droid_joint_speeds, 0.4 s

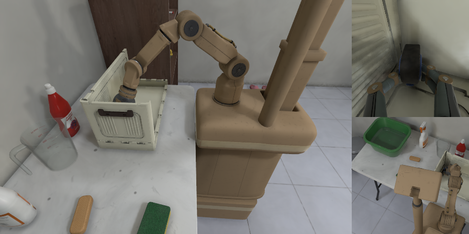R joints -15 44 89 27 28 155, 487 173 811, 37 34 -87, -92 -2 -40, 26, tips 0 -20 121, 10 21 123, -10 20 123. Torso joints 344. Camera 231 643 1266, 5 -76 -65, -100 -7 0

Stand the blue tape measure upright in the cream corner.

[-0.02, 0.15, -0.12, 0.09, -0.06, -0.06, 0.79, 0.000, -0.085, 0.045, 0.000, 0.075, 0.032, 0.000, 0.072, 0.032, 0.000]
